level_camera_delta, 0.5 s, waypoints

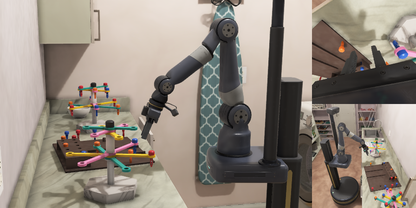R -47 468 1728, -37 93 -4, 6 -2 -100, 38. Base. Camera 633, 0 19 98, 100 0 0

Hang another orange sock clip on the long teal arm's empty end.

R439559599501519492500 B500500500
